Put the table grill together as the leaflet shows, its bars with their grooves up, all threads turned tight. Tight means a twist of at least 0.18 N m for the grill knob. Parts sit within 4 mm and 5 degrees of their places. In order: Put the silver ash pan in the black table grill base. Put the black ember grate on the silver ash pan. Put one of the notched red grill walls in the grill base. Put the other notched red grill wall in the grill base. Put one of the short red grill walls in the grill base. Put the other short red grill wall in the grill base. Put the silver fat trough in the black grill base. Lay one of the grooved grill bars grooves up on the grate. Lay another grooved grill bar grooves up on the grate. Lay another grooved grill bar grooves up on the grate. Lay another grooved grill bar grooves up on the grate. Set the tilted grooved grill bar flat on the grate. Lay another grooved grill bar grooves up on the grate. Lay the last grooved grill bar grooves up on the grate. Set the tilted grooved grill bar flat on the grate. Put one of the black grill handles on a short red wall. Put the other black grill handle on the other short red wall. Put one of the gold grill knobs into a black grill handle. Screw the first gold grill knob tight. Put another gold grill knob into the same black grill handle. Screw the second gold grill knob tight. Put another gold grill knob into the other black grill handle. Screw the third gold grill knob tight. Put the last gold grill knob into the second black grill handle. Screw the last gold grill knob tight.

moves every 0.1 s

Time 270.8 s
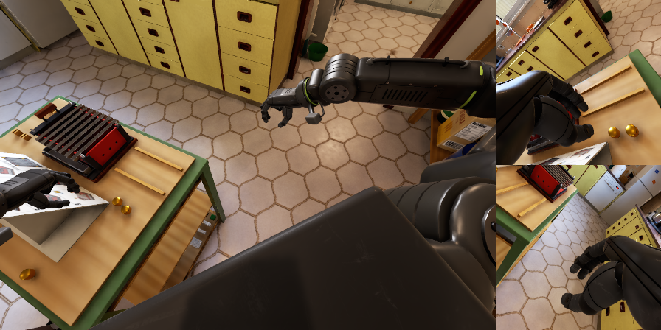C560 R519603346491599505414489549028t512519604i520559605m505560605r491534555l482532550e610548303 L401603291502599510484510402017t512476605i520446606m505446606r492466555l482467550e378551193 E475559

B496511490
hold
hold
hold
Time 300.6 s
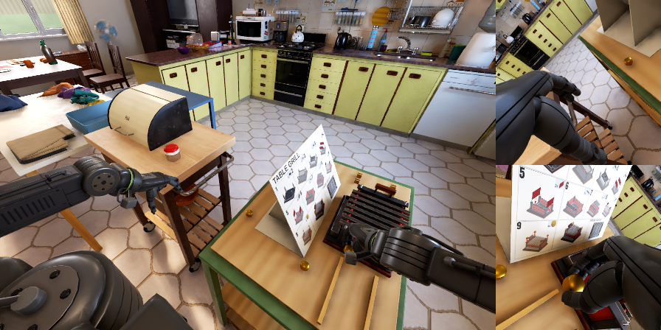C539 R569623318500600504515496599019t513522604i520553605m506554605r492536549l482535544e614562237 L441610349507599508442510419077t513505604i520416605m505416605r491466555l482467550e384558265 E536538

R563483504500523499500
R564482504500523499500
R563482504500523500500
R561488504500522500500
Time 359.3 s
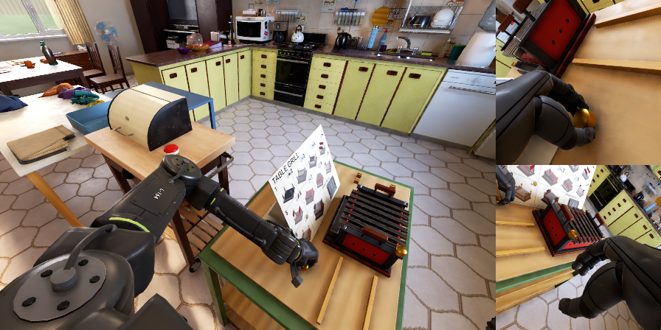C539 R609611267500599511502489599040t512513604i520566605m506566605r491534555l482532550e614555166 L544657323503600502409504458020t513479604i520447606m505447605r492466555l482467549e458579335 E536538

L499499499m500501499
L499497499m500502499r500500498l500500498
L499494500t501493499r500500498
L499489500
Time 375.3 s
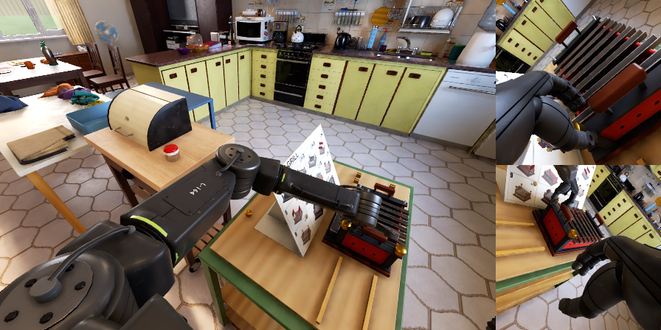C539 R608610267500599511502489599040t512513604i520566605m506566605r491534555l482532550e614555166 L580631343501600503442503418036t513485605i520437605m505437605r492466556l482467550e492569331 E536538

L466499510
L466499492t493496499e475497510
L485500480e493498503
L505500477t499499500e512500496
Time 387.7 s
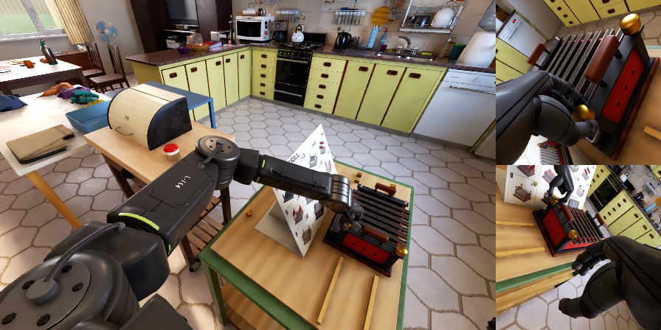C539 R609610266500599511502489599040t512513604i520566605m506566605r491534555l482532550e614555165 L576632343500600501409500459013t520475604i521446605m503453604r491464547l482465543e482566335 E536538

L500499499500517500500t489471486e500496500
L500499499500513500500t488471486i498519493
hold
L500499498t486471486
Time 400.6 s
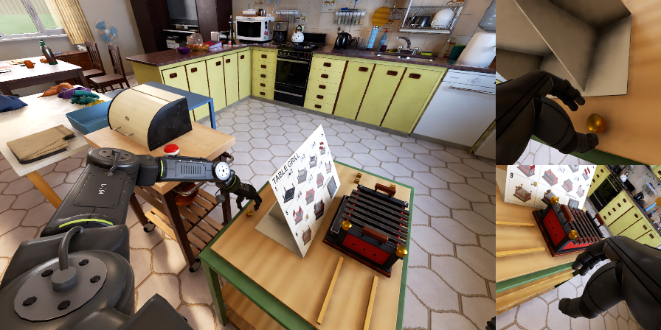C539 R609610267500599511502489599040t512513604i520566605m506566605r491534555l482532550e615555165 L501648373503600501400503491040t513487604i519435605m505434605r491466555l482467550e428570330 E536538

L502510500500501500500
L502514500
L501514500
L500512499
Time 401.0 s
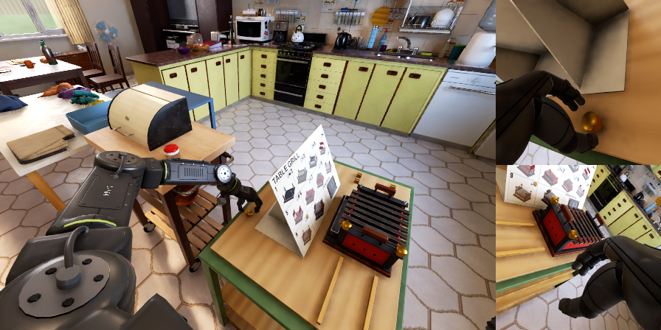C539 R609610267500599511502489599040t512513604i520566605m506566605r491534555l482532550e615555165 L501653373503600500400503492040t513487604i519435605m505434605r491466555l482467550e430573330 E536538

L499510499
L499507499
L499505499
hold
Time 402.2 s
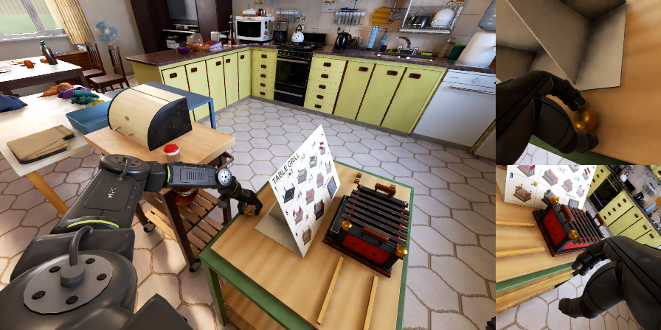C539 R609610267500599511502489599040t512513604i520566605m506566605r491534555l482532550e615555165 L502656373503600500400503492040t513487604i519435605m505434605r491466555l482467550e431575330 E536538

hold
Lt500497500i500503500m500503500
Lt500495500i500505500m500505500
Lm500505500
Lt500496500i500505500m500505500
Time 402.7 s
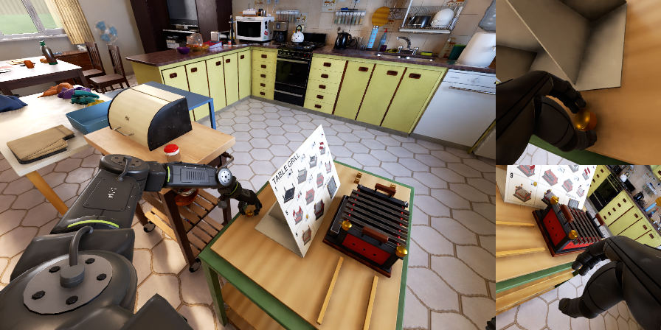C539 R609610267500599511502489599040t512513604i520566605m506566605r491534555l482532550e615555165 L502656373503600500400503492031t513483604i519439605m505439605r491466555l482467550e431575330 E536538

Lt500496500i500505500m500505500
Li500505500m500505500
Lt500497500i500505500m500505500
Lt500496500i500505500m500505500
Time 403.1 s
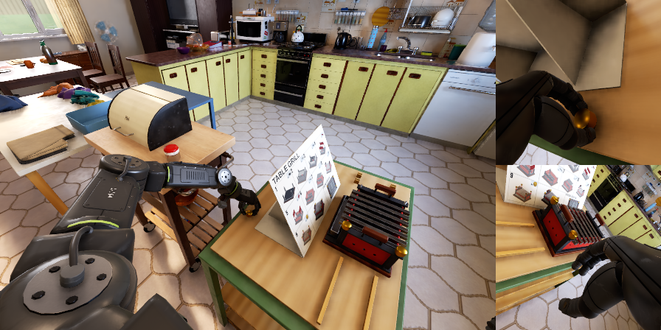C539 R609610267500599511502489599040t512513604i520566605m506566605r491534555l482532550e615555165 L502656373503600500400503492023t513480604i519445606m505445605r491466555l482467550e431575330 E536538

Li500505500m500505500
Lt500501500i501500500m500505500
Lt500496499i500503499m500501499
Lt501491498i499504498m500502498r500500498l501500498
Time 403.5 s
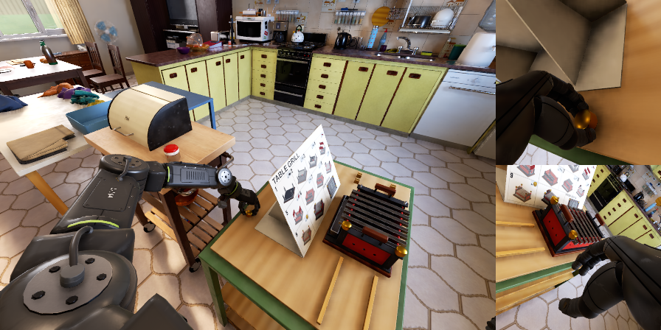C539 R609610267500599511502489599040t512513604i520566605m506566605r491534555l482532550e615555165 L502656373503600500400503492021t513480604i520446606m505448605r491466555l482467550e431575330 E536538

Lt500493499i499503499m500500499
Li500503499m500502499r500500498
Lr500500498l500500498
Li500504499r500500498
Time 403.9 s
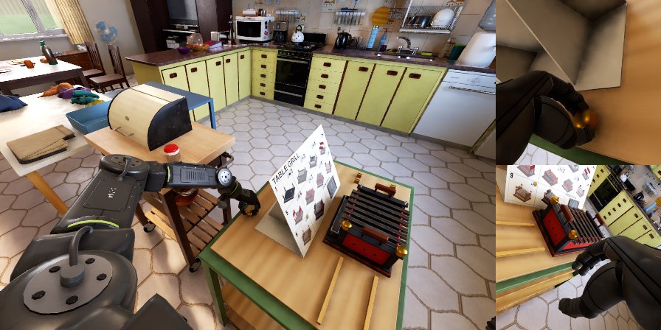C539 R609610267500599511502489599040t512513604i520566605m506566605r491534555l482532550e615555165 L502656373503600500400503492020t512479604i520446605m505447605r491466552l482467547e431575330 E536538

Lt501494499l500500498
hold
L499498500r500499499
L499490500
L500480500t502494499r500499499l500499499
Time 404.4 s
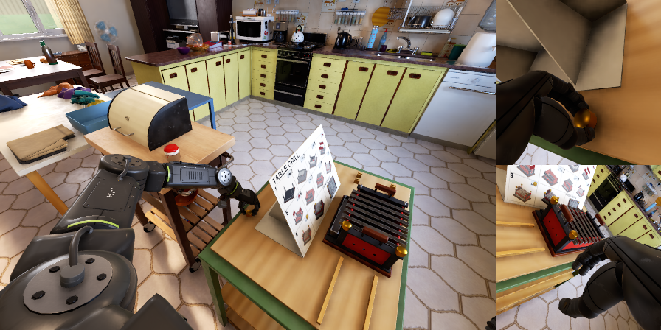C539 R609610267500599511502489599040t512513604i520566605m506566605r491534555l482532550e615555165 L502655373503600500400503492020t512479604i520446605m505447605r492466551l482467546e430574330 E536538

L500473499m500503499r500499499
L500472498
L499481499
L499490499t501492498i499505499r500500499
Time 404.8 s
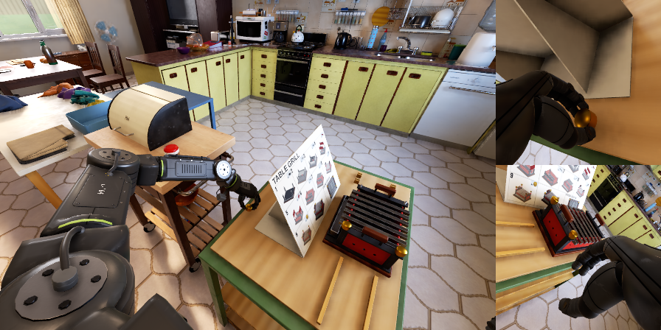C539 R609610267500599511502489599040t512513604i520566605m506566605r491534555l482532550e615555166 L502647373503600501400503492020t513479604i520446605m506448605r492465550l482466545e427570330 E536538

hold
Ll500500499
Lr500499499
L500499499
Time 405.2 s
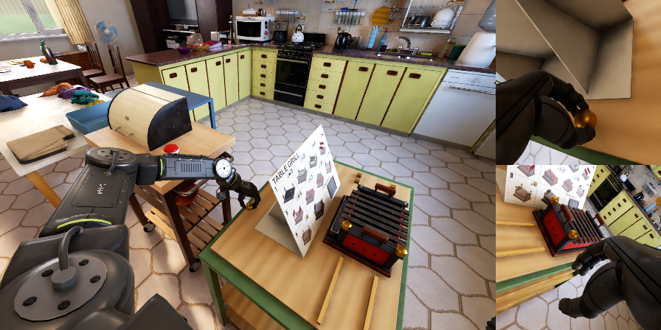C539 R609610267500599511502489599040t512513604i520566605m506566605r491534555l482532550e615555165 L502646373503600500400503492019t513479604i520446606m506448605r492464549l481466544e427570330 E536538

B499495504
B497487511
B495477519
R502500496500500500500 B494468525
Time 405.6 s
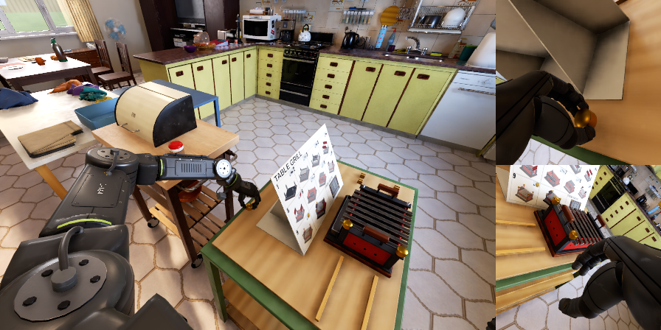C539 R609610266500599511502489599040t512513604i520566605m506566605r491534555l482532550e614555164 L502646373504600500400504492019t513479604i520446606m506448605r492464548l481466544e428569331 E536538

B492459532
B491451539
B490444544
B489439549
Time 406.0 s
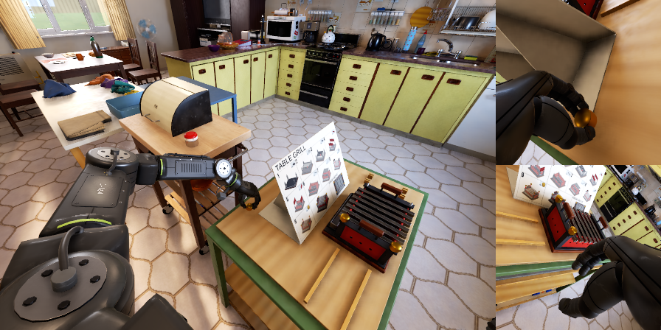C539 R609610266500599510502490599040t512513604i520566605m506566605r491534555l482532550e612555165 L502646373503600500400504492019t513479604i520446606m506448605r492464548l481466544e428570333 E536538

B488435552
B488432555
B488430556
B488430556
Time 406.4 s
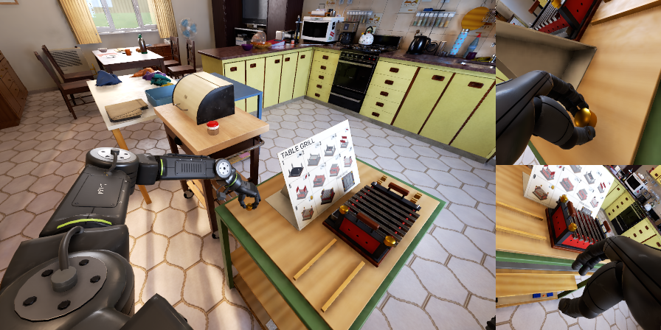C539 R609610267500599511502489599040t512513604i520566605m506566605r491534555l482532550e612555166 L502646373503600500400503492019t513479604i520446606m506448605r492464548l481466544e428570334 E536538

B488431555
B488433553
B489437550
B490443545
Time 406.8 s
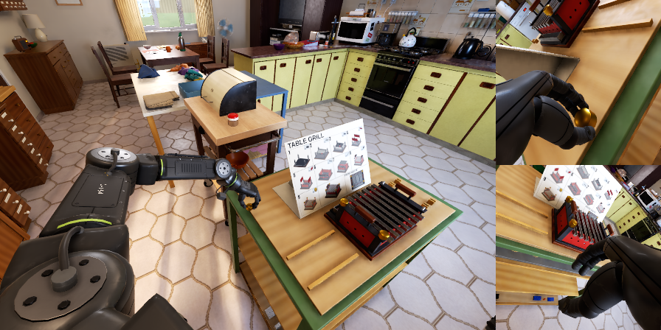C539 R609610267500599511502489599040t512513604i520566605m506566605r491534555l482532550e612555167 L502646374503600501400503492019t513479604i520446606m506448605r492464548l481466544e427570334 E536538

B491450540
B492457535
B493465528
B494474521
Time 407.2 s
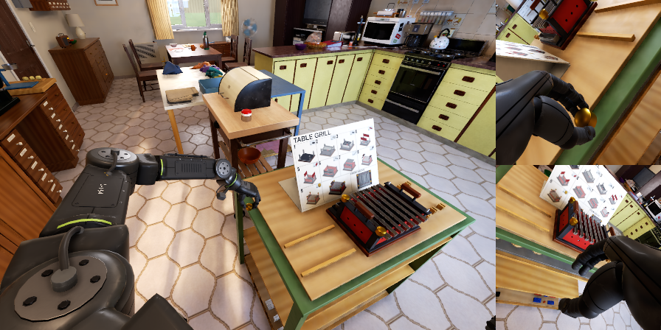C539 R608611267500599511502489599040t512513604i520566605m506566605r491534555l482532550e613555167 L501646374503600501400503492019t513479604i520446606m506448605r492464548l481466544e427570332 E536538

B496484513
B499492506
B501494505
B504488510
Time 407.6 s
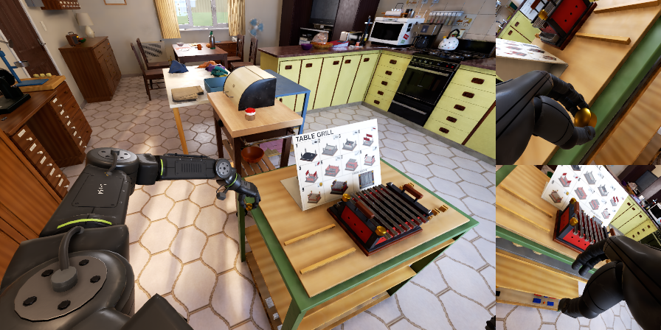C539 R609610267500599510502490599040t512513604i520566605m506566605r491534555l482532550e615555165 L502646373503600500400503492019t513479604i520446606m506448605r492464548l481466544e428570330 E536538

B507478518
B510469525
B512460532
B514453539
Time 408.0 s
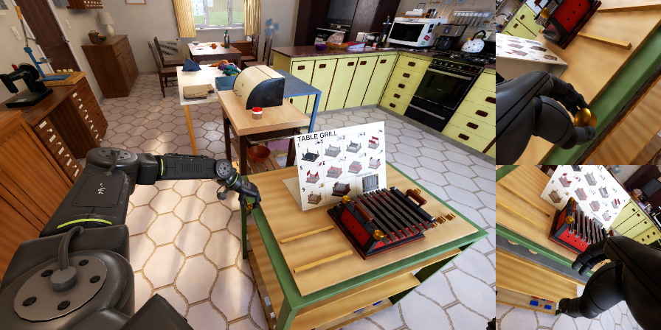C539 R609610266500599511502489599040t512513604i520566605m506566605r491534555l482532550e612555165 L502646373503600500400503492019t513479604i520446606m506448605r492464548l481466544e427570332 E536538

B517446545
B519441549
B521437552
B522434554
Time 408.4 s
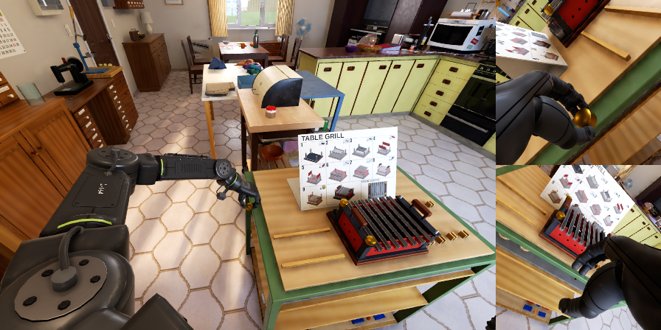C539 R609610267500599511502489599040t512513604i520566605m506566605r491534555l482532550e611555165 L502646373503600500400503492019t513479604i520446606m506448605r492464548l481466544e427570333 E536538

B523433556
B522433556
B522434555
B521436553
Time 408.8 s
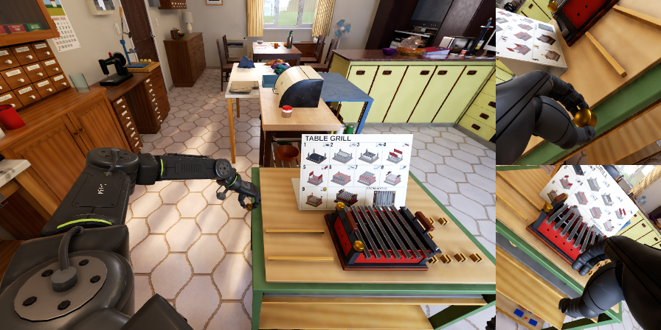C539 R609610267500599511502489599040t512513604i520566605m506566605r491534555l482532550e610555165 L502646373503600500400503492019t513479604i520446606m506448605r492464548l481466544e426570333 E536538

B520440550
B518445546
B516451540
B513458534
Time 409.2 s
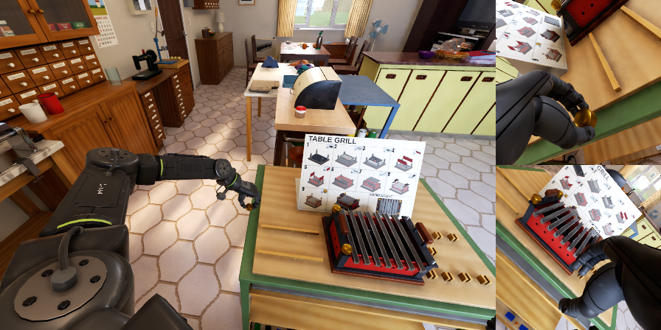C539 R608611267500599511502489599040t512513604i520566605m506566605r491534555l482532550e611555165 L501646373503600501400503492019t513479604i520446606m506448605r492464548l481466544e426570332 E536538

B510466528
B507474521
B505484513
B502493506
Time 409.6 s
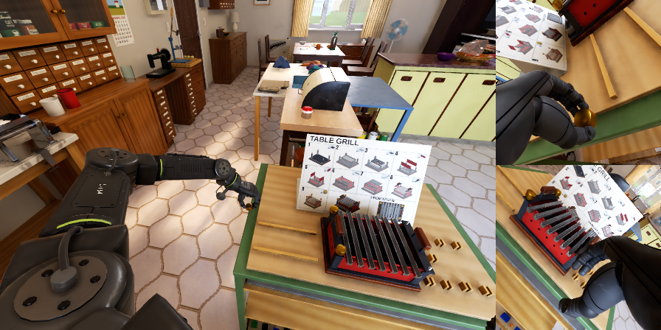C539 R608610267500599511502489599040t512513604i520566605m506566605r491534555l482532550e613555166 L501646373503600501400503492019t513479604i520446606m506448605r492464548l481466544e426570331 E536538

Lt500493499 B502494506
B504486513
B509476524
B512466534
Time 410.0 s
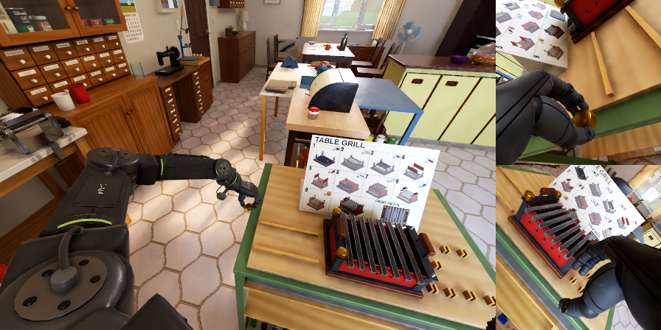C539 R610610266500599510502490599040t512513604i520566605m506566605r491534555l482532550e614555164 L503646373504600500400504492019t513479604i520447606m506448605r492464548l481466544e429570331 E536538

B516457542
B519450549
B522444556
B523439561
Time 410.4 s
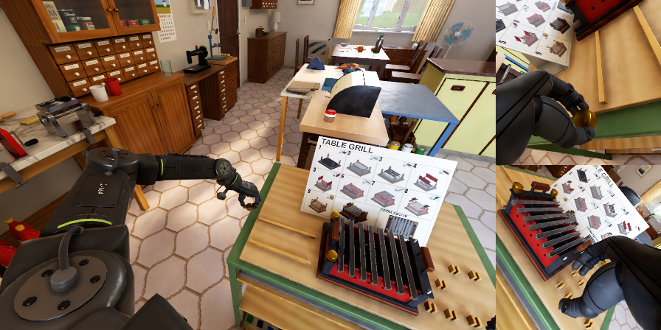C539 R609610267500599511502489599040t512513604i520566605m506566605r491534555l482532550e611555164 L502646373503600500400503492019t512479605i520447606m506448605r492464548l481466544e427570333 E536538

B525436564
B526435565
B526435565
B524437563
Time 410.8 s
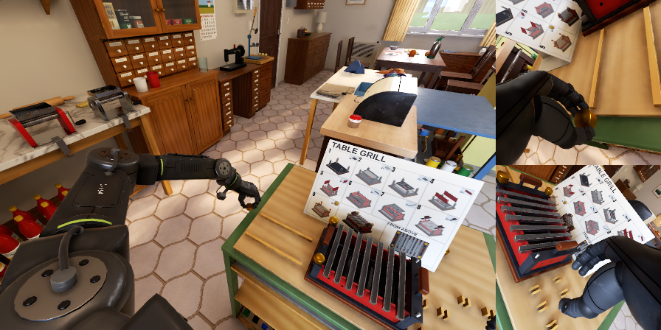C539 R609610267500599511502489599040t512513604i520566605m506566605r491534555l482532550e610555165 L502646373503600500400503492019t512479605i520447606m506448605r492464548l481466544e426570333 E536538

B523441559
B521446554
B518452548
Lt502492498 B514460540
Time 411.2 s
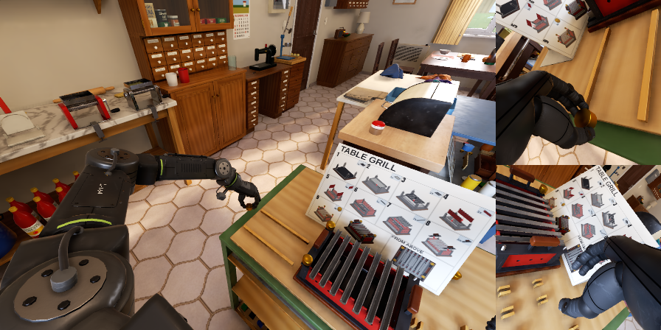C539 R608611267500599511502489599040t512513604i520566605m506566605r491534555l482532550e611555165 L501646373503600500400503492019t513479604i520447606m506448605r492464548l481466544e426570332 E536538

B511469531
B508479521
B504489511
hold
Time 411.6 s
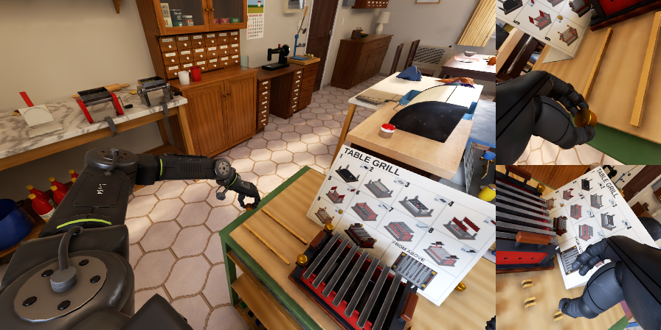C539 R608611267500599511502489599040t512513604i520566605m506566605r491534555l482532550e614555166 L501646373503600500400503492019t513479604i520446606m506448605r492464548l481466544e426570330 E536538

hold
hold
hold
hold
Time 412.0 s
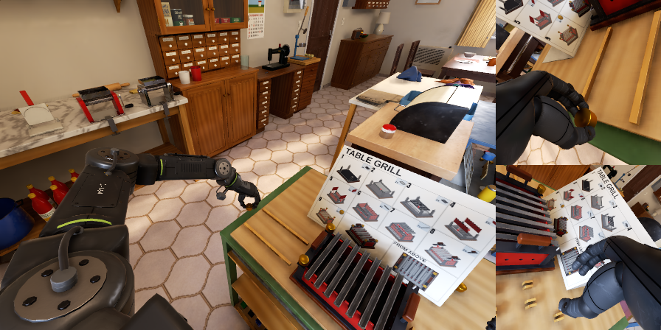C539 R609610267500599511502489599040t512513604i520566605m506566605r491534555l482532550e615555166 L502646373503600500400503492019t513479604i520446606m506448605r492464548l481466544e428570330 E536538

E498501
E481507
E452519
E417533
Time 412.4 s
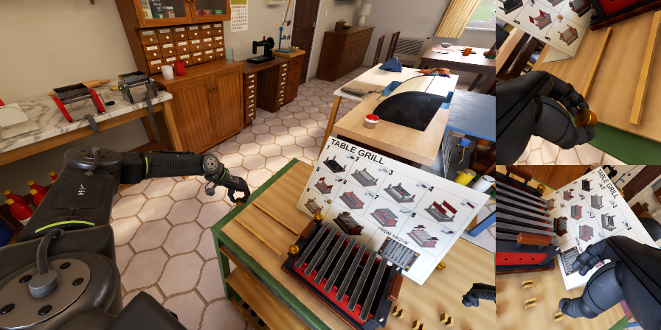C541 R604609278499599510491489599040t512513604i520566605m506566605r491534555l482532550e621554178 L486645373503600501402503482019t513479604i520446606m506448605r492464548l481466544e417569322 E530541

E386545
E367552
E363554
E374549
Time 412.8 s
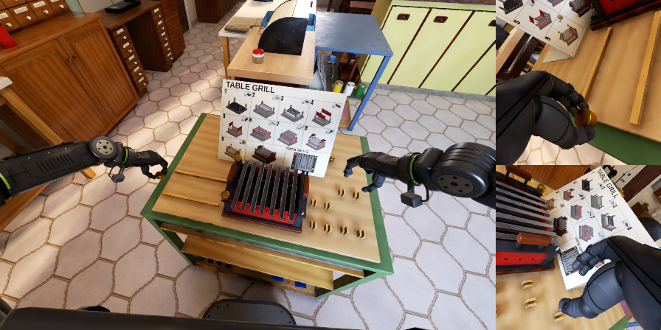C554 R564605327494599508441489580040t512513604i520566605m506566605r491534555l482532550e629550250 L414641347502600502425503434019t513479604i520446606m506448605r492464548l481466544e381564268 E499553

E399540
E434525
hold
hold
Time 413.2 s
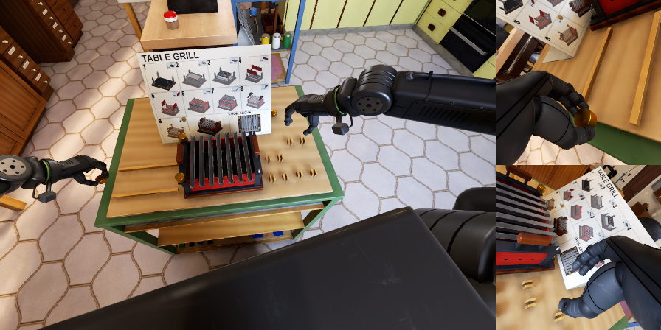C560 R534603342492599506421489560040t512513604i520566605m506566605r491534555l482532550e619548287 L384639319502600503447503415019t513479604i520446606m506448605r492464548l481466544e375562234 E483559

hold
hold
hold
hold
R518500502500505500500 L517495493500503500500
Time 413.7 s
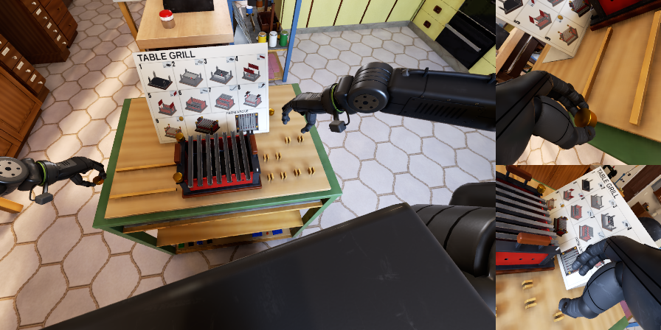C560 R533603343491599506421489560040t512513604i520566605m506566605r491534555l482532550e618548288 L384639318502600503448503415019t513479604i520446606m506448605r492464548l481466544e375562233 E482559

R535500506500510500500 L534491486500507500500t500492498m500502500
R549500508500513500500 L551487480500510500500
R549500508500513500500 L559486477500512500500
R534500505500509500500 L563486476500512500500
